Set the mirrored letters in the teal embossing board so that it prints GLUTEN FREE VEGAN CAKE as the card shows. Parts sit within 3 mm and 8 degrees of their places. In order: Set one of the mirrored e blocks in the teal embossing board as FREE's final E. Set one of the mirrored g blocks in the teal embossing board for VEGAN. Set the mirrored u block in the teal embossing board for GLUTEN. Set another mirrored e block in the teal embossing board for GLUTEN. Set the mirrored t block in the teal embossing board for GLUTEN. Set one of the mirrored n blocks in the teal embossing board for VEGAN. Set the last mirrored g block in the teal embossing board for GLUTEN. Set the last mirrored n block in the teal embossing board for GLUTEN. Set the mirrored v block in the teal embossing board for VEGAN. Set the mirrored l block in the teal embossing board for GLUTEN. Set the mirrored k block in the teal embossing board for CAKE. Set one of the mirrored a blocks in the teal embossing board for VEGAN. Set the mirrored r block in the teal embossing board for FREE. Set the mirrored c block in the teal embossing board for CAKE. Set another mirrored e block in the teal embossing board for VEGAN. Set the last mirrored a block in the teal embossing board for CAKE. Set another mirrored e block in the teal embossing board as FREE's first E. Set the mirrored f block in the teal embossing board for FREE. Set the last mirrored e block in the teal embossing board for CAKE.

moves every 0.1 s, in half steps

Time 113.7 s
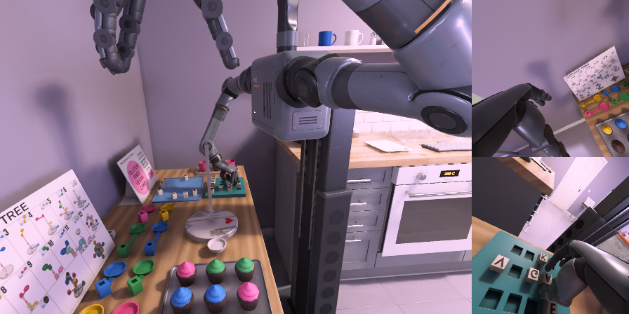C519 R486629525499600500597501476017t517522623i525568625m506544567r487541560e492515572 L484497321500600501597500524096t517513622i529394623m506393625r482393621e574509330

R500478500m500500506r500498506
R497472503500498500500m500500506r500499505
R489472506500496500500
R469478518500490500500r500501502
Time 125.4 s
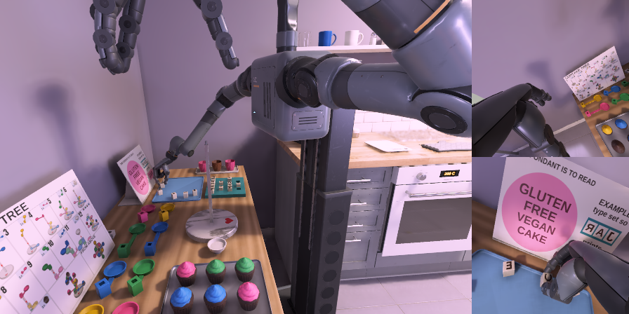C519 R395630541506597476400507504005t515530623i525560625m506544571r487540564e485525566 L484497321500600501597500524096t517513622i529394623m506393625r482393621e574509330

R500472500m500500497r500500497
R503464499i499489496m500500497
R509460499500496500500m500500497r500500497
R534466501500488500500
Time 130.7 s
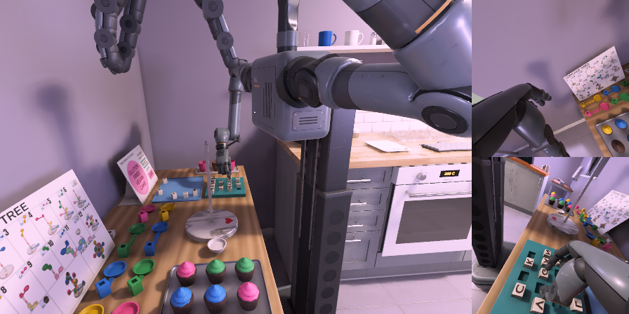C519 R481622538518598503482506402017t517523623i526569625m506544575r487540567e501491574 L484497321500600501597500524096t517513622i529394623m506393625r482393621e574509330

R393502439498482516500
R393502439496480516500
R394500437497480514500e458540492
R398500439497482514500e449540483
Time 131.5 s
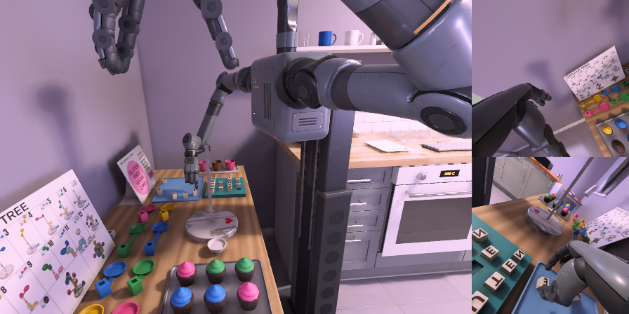C519 R443624517500600500504500400016t517523623i526569625m506544575r487540567e486508570 L484497320500600501597500524096t517513622i529394623m506393625r482393621e574509330

R488508493
hold
hold
hold
hold
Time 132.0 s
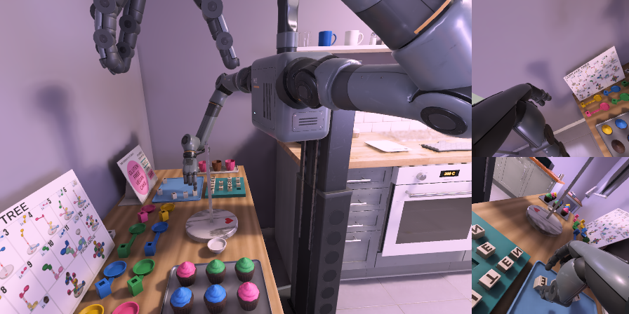C519 R442625516498600500505500400016t517523623i526569625m506544575r487540567e485510569 L484497320500600501597500524096t517513622i529394623m506393625r482393621e574509330

Re513510505
Re522520509
R501502503e525528508
Re525526508
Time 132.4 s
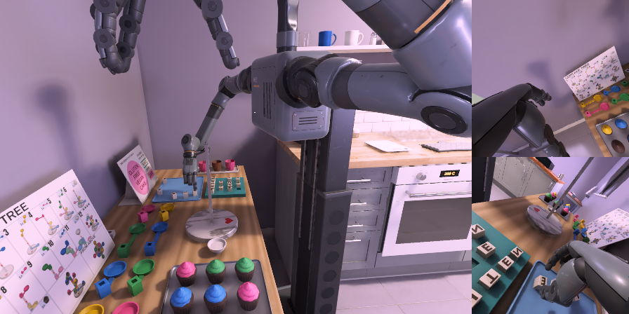C519 R442625516498600500505500400016t517523623i526569625m506544575r487540567e489513571 L484497321500600501597500524096t517513622i529394623m506393625r482393621e574509330

Re525524508
Re526528506
Re526528504
Re529534503
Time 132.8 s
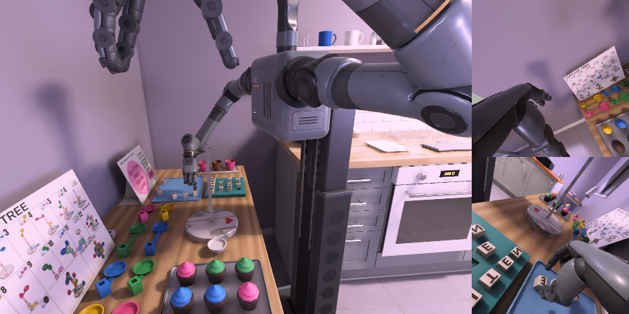C519 R442625516498600500505500400016t517523623i526569625m506544575r487540567e494519572 L484497320500600501597500524096t517513622i529394623m506393625r482393621e574509330

Re529534503
R499500502502500501500e530536501
Re533540498
Re532542496
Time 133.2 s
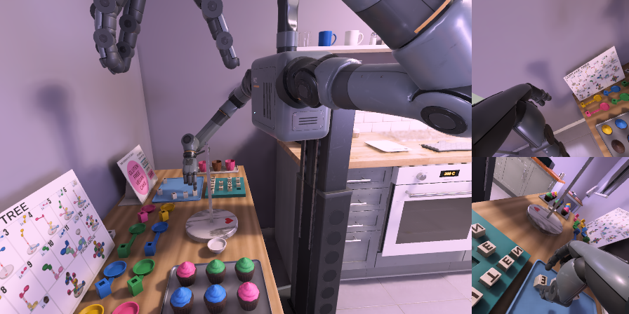C519 R442625516498600500505500400016t517523623i526569625m506544575r487540567e501527572 L484497321500600501597500524096t517513622i529394623m506393625r482393621e574509330

Re533544492
Rt500502500i500498500e532546489
R499512502t500504500i499495500
R497524501t500504500
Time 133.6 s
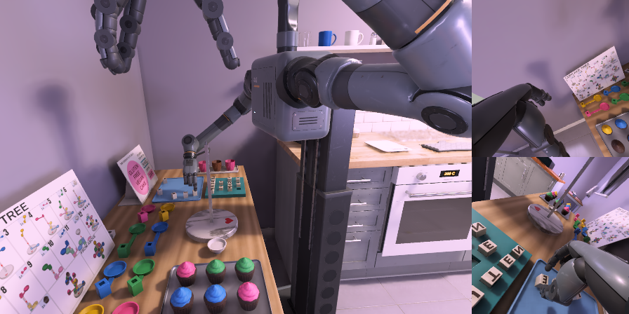C519 R442627517499600500504500400013t517526623i525566625m506544575r487540567e507535571 L484497321500600501597500524096t517513622i529394623m506393625r482393621e574509330

R496526498t500504500i500495500
R499520497t500503500i500495500
R500512500t500503500i500495500
R500506500t500503500i500495500
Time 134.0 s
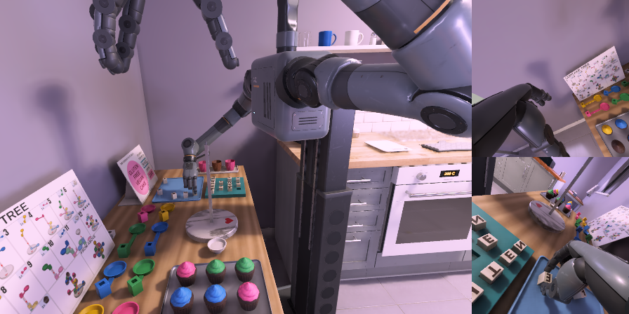C519 R442631516499600500505500400008t517528623i525562625m506544575r487540567e506538569 L484497321500600501597500524096t517513622i529394623m506393625r482393621e574509330

Rt501502500i500497499
R500498500t501506498i500494497m500500498r500500498
R500496500t501511497i499490496m500500497r500500497
R500494500
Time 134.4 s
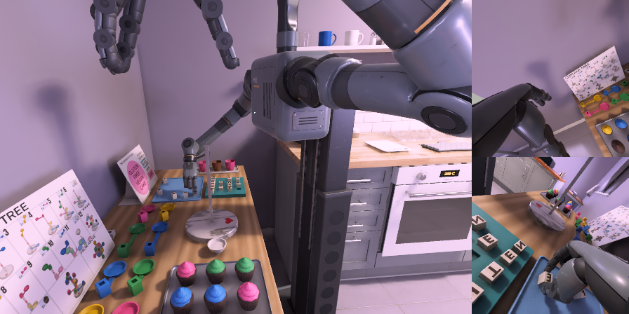C519 R442630516499600500505500400006t516530623i525560624m506544573r487541565e506538569 L484497321500600501597500524096t517513622i529394623m506393625r482393621e574509330

R500486500t502511497i499490496m500500497r500500497
R502474501m500500497r500500497e506488507
R502464501500502500500i499489497m500500497e509482510
R504460502500504500500m500500497r500500497
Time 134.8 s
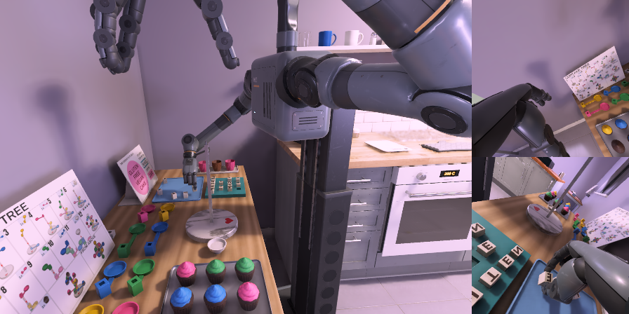C519 R442626516498600500504500400005t516530623i525560624m506544570r487541562e507535571 L484497321500600501597500524096t517513622i529394623m506393625r482393621e574509330

R512464507500516500500
R524474514501532498500i499489496m500500497r500500497
R541488521501548498500
R550496525500560500500m500500497r500501498
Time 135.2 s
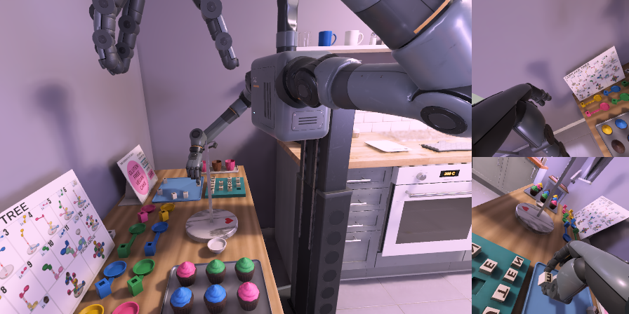C519 R448620520499600501476501403005t516530623i525560625m506544566r487541558e515527575 L484497321500600501597500524096t517513622i529394623m506393625r482393621e574509330

R555500529500568500500
R555502529498570499500
R555502529498568499500m500501498r500501499
R553502528500568500500
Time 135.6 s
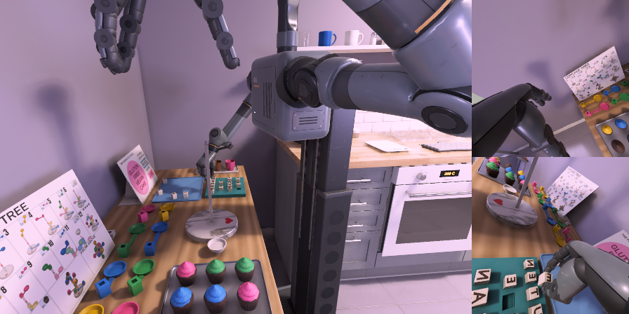C519 R460620527500600500431501427006t516530623i525560625m506544564r487542557e531516578 L484497321500600501597500524096t517513622i529394623m506393625r482393621e574509330

R553502528500568500500
R555504529500568500500
R551502527500562500500e520458499
R545502523500556500500e481456503
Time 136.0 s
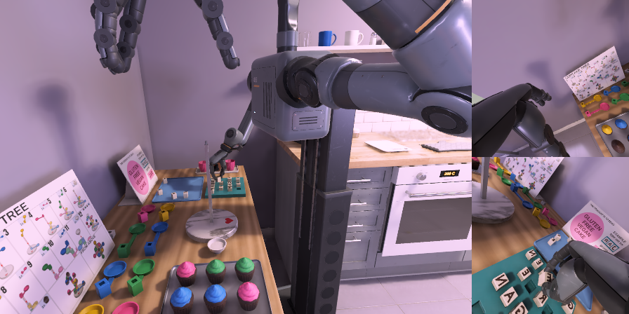C519 R471620532501600500407501463006t516530623i525560625m506545563r486542557e538506577 L484497321500600501597500524096t517513622i529394623m506393625r482393621e574509330

R543504522500554500500e427444509
R548502526501560498500e422454505
R549500529501562498500e457478500
R546504525500556500500e483500500
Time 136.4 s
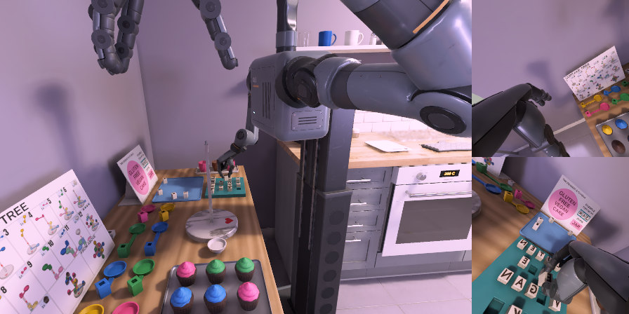C519 R480621537501600499400501505006t516530623i525560625m506545563r486542557e527497578 L483497321500600501597500524096t517513622i529394623m506393625r482393621e574509330

R535506521502542501500e496510500
R523512514502526501500e508518501
R510520506500514500500e512522503
R503526503t504510498r500501500e508528501
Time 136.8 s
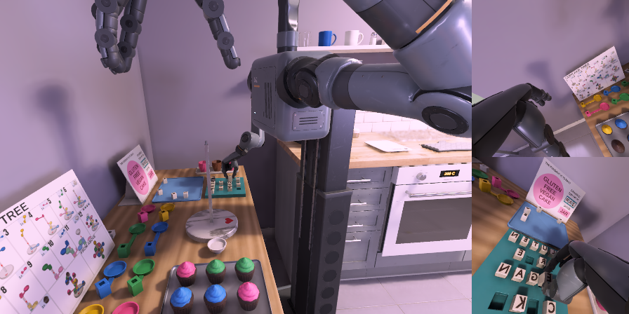C519 R486624541500600499404500528006t516530623i525560625m506545563r486542557e527500579 L484497320499600501597500524096t517513622i529394623m506393625r482393621e574509330

R500526500501502498500e501526503
R500516500e497516501
Re498504499
hold
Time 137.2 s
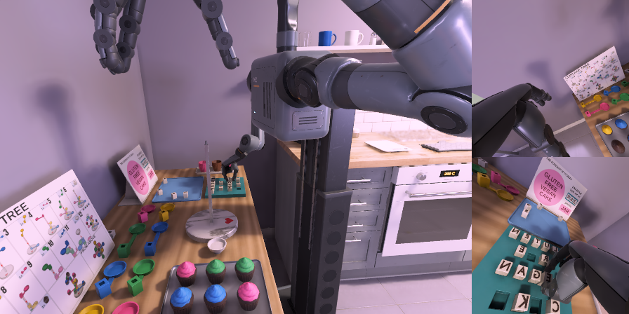C519 R486627541500600499404501528006t517529623i525560625m506545563r486543557e527504579 L484497321500600501597500524096t517513622i529394623m506393625r482393621e574509330

hold
R500476500e464472498
R499456502e432442496
R496468509500494500500e436448493
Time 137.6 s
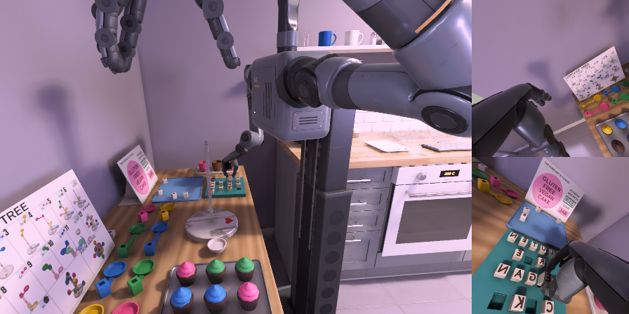C519 R486621541500600499404500527006t517529623i525560625m506545563r486543557e520498578 L484497321500600501597500524096t517513622i529394623m506393625r482393621e574509330

R493492517501490498500e460474492
R494518515500492500500e497508501
R497534507e526536506
R502528501
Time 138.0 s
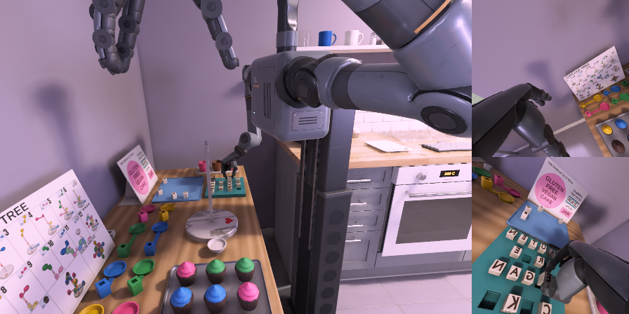C519 R485625543500600499403500523006t517529623i525560625m506545563r486543557e518498578 L484497321500600501597500524096t517513622i529394623m506393625r482393621e574509330

hold
R500500500
hold
hold
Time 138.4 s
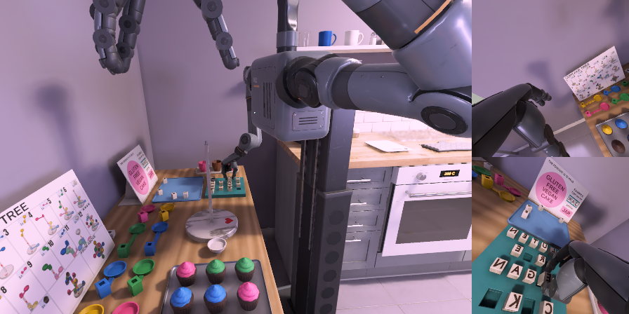C519 R485626543500600499403500523006t517529623i525560625m506545563r486543557e520500579 L484497320500600501597500524096t517513622i529394623m506393625r482393621e574509330

hold
R499502502t502511497
R499506502
R498510499
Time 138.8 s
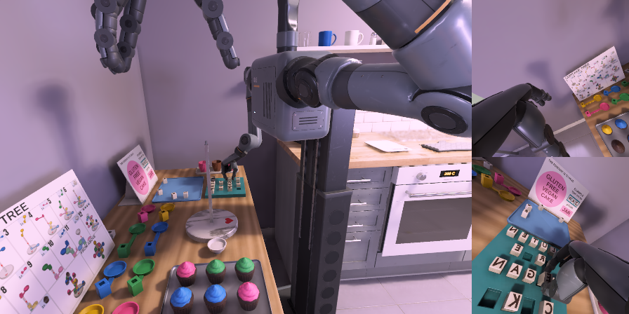C519 R485626543500600499403500523006t517529623i525560625m506545563r486543557e520500579 L484497321500600501597500524096t517513622i529394623m506393625r482393621e574509330

R498510499
R500510500
R500510500
R500510500
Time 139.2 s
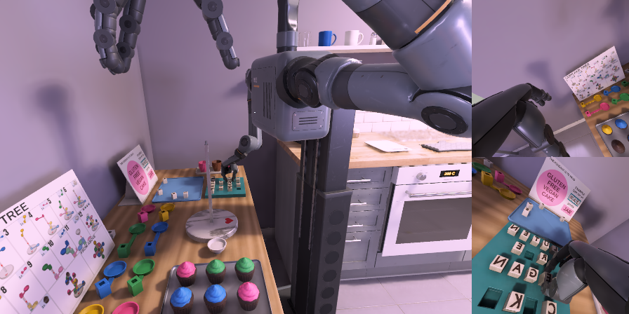C519 R485629543500600499403500523006t517529623i525560625m506545563r486543557e522503579 L484497320500600501597500524096t517513622i529394623m506393625r482393621e574509330

hold
hold
hold
R500500500t501506499i500495499
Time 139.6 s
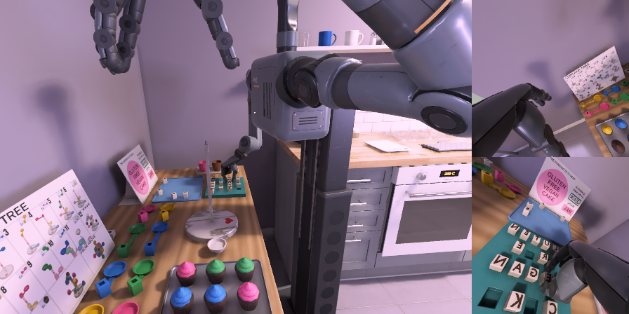C519 R485629543500600499403500523006t517529623i525560625m506545563r486543557e523504579 L484497320500600501597500524096t517513622i529394623m506393625r482393621e574509330

Rt501500500i500499500
R500502500t500499500i500501500
Rt500498500i500501500
Rt500498500i500502500
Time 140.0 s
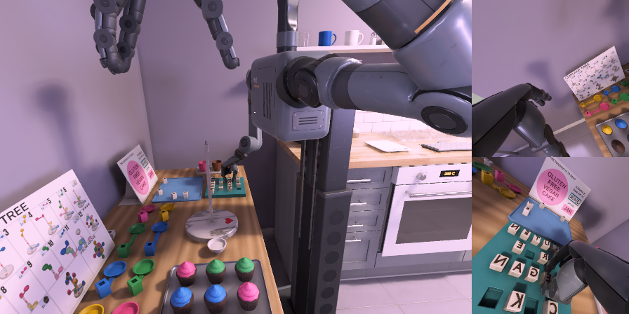C519 R485630543500600499403500523009t517527623i525562625m506545563r486543557e523504579 L484497321500600501597500524096t517513622i529394623m506393625r482393621e574509330

Rt500497500i500503500
R500496500t500495500i501507500m500499504r500498504
R500494500t500497500m500498507r500497506
R500486500m500499509r500498507
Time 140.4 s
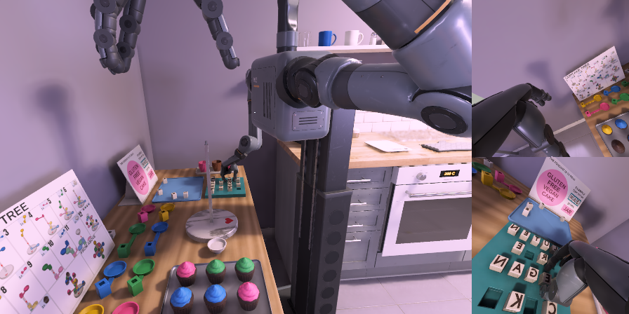C519 R485629543500600499403500523016t517523624i525568625m506544566r487541560e522504579 L484497321500600501597500524096t517513622i529394623m506393625r482393621e574509330

R500478500r500499505
R496472500500502500500m500501505r500500504
R487472501500504500500
R465478505500512500500r500500502
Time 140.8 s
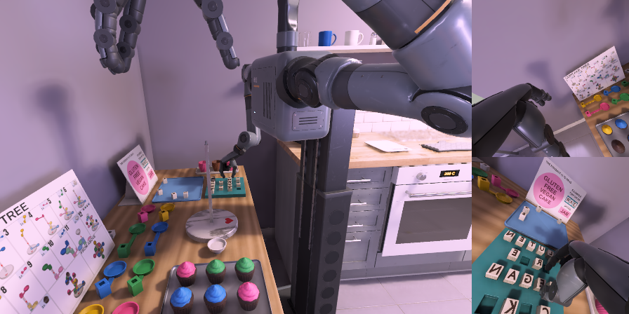C519 R483623543500600499403500524017t516523623i526569625m506544574r487540566e517497578 L484497321500600501597500524096t517513622i529394623m506393625r482393621e574509330

R439488507500522500500m500500501
R406496513502532501500
R383500517502540501500
R371500519502546501500e495562502 Le502500501
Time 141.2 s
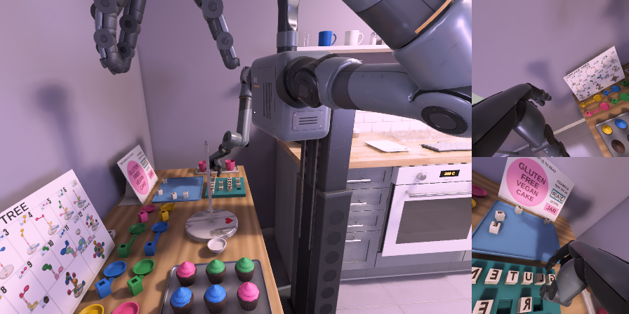C519 R462622547500600499413500549017t516523623i526569625m506544575r487540567e516501578 L484497321500600501597500524096t517513622i529394623m506393625r482393621e574509330

R370500518502546501500e484574498
R370500518502546501500
R371500519502546501500
R371500519502546501500
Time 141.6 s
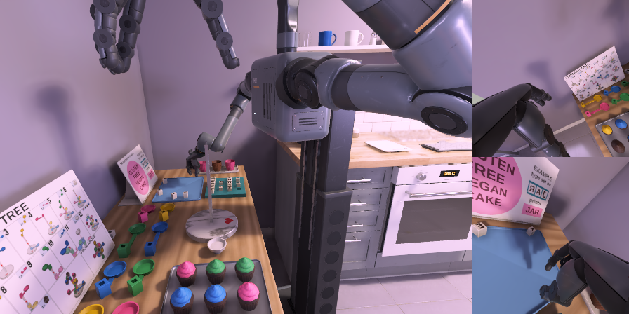C519 R434622550500600499435500576016t517523623i526569625m506544575r487540567e511519577 L484497320500600501597500524096t517513622i529394623m506393625r482393621e574509330

R371500519504546500500e440596461
R370500518504544500500e426590448
R370500516502544501500e415578437
R388506515502540501500
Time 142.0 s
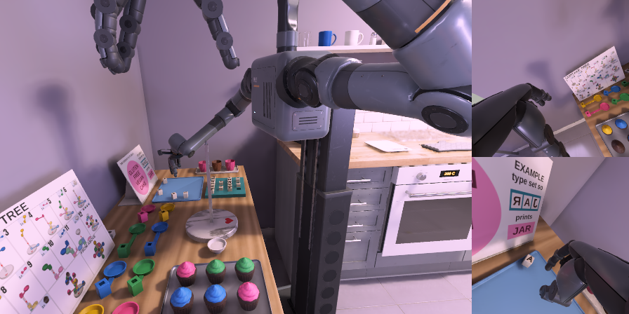C519 R407622554500600500462500593016t517523623i526569625m506544575r487540567e497537567 L484497321500600501597500524096t517513622i529394623m506393625r482393621e574509330

R409510512502532501500
R441514508502522501500
R465512505502512501500
R486508503502506501500
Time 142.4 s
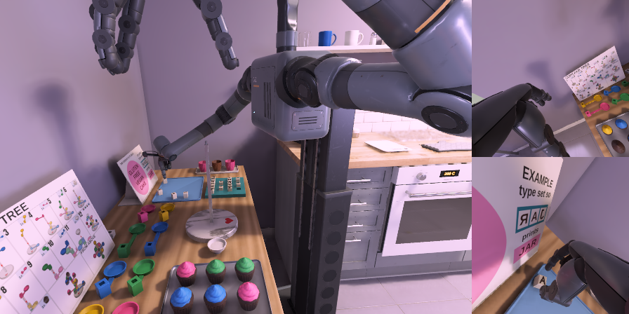C519 R396625555501600500476500597016t517523623i526569625m506544575r487540567e485545556 L484497320500600501597500524096t517513622i529394623m506393625r482393621e574508330

hold
hold
hold
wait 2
R499500502
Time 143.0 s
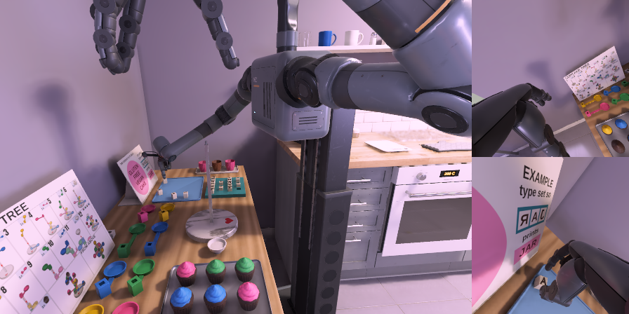C519 R396625555501600500476500597016t517523623i526569625m506544575r487540567e484545555 L484497321500600501597500524096t517513622i529394623m506393625r482393621e574508330

hold
R499500502
hold
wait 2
R500512500500502500500t500505500i499494500
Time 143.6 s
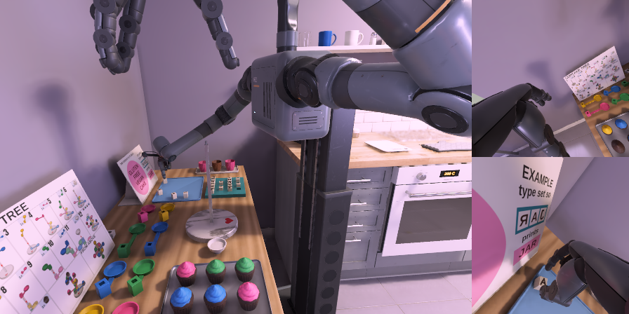C519 R395625555501600500476500597016t517523623i526569625m506544575r487540567e484545555 L484497321500600501597500524096t517513622i529394623m506393625r482393621e574508330

R502526501500504500500
R501528498t500505500i499494500
R500520500t500504500i499493499
R500512500t500504500i499494500
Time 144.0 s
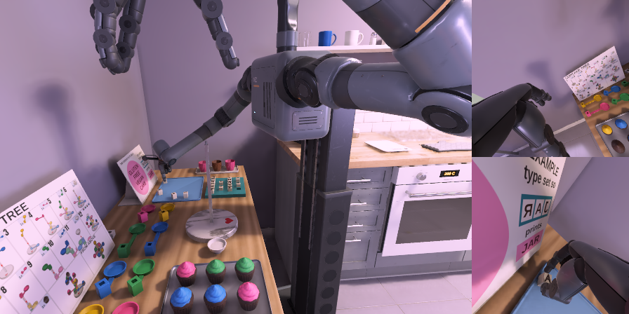C519 R396630555501600501478500598008t517528624i525562625m506544575r487540567e483548552 L484497321500600501597500524096t517513622i529394623m506393625r482393621e574508330

Rt501500500i500498500
Rt501505499i500495498m500500499r500500499
R500498500t501509497i499491496m500500497r500500497
R500496500t501512497i499489496
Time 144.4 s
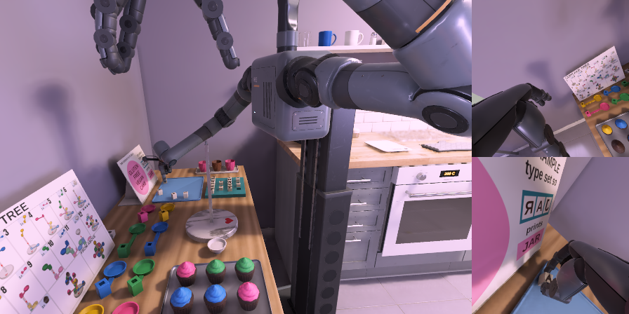C519 R396631555501600501478500598006t516529624i525560625m506544574r487540566e483548552 L484497321500600501597500524096t517513622i529394623m506393625r482393621e574508330

R500492500m500500497r500500497
R500484500t502512497i499489496m500500497r500500497
R500474500m500500497r500500497
R504466502t503511497i499488496m500500497r500500497
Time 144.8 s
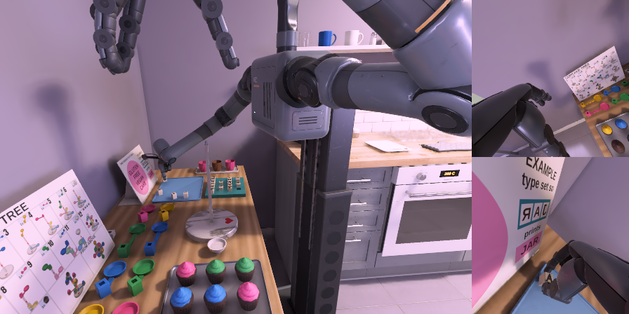C519 R396627555501600500478500598005t515530623i525560625m506544570r487540562e484547553 L484497321500600501597500524096t517513622i529394623m506393625r482393621e574508330

R511460500500498500500e510476528
R533464494500490500500m500500497r500501497
R560474490500482500500
R595486485500472500500
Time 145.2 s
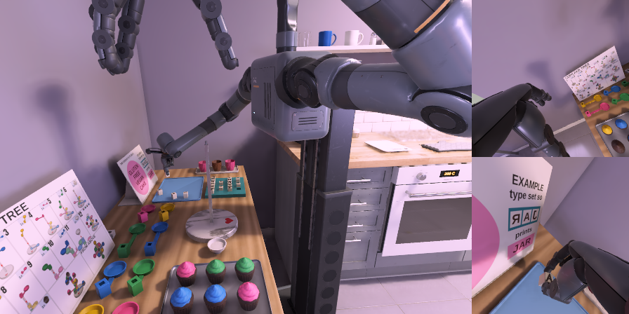C519 R402620554500600501471499596005t515530623i525560625m506544566r487541558e490541562 L484497320500600501597500524096t517513622i529394623m506393625r482393621e574509330

R618494481500464500500m500500497r500501498
R629500479501460498500e580426559
R630502478501460498500e568414550
R628502477498462499500e556410538
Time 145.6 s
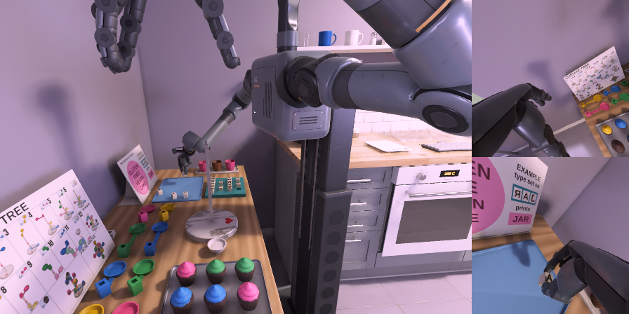C519 R428619551500600502446498584005t515530623i525560625m506544564r487542557e507527574 L484497321500600501597500524096t517513622i529394623m506393625r482393621e574508330

R628502477498462499500
R630502478499460497500
R630502478499460497500
R630502478498462499500
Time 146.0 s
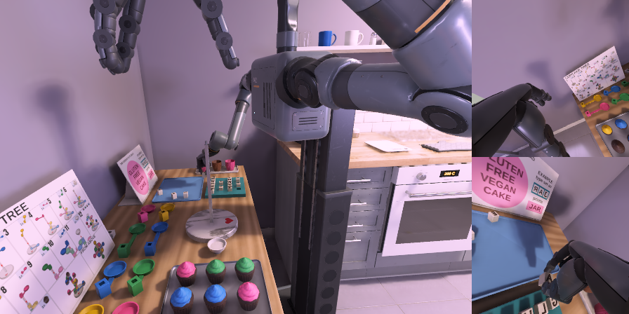C519 R456619546499600502424498565005t515530623i525560625m506544564r487542556e516509578 L484497321500600501597500524096t517513622i529394623m506393625r482393621e574509330

R629502479498462499500e511440500
R629502479498462499500e501450498
R625502480498462499500
R606504483498468499500
